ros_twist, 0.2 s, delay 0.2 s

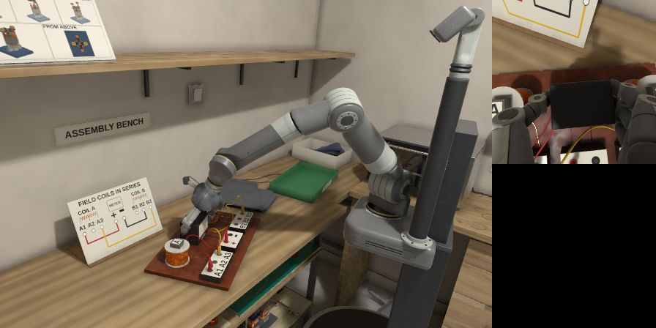R 644 364 84, 43 6 -90, 14 -99 0, 96, tips 0 -49 176, 30 68 178, 0 71 177, -30 74 177. Base. Camera -44 1245 743, 45 -82 -36, -87 -50 5

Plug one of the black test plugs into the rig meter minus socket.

twist: {linear: {x: 0.005, y: -0.047, z: 0.000}, angular: {x: 0.01, y: 0.00, z: 0.16}}
gripper: {position: 0.111}
thumb: {thumb_x: 0.000, thumb_y: -0.056, thumb_z: 0.000}
index: {index_x: 0.000, index_y: 0.028, index_z: 0.000}
middle: {middle_x: 0.000, middle_y: 0.025, middle_z: 0.000}
ring: {ring_x: 0.000, ring_y: 0.026, ring_z: 0.000}
cmd_vel: {linear: {x: 0.000, y: 0.000}, angular: {z: 0.00}}
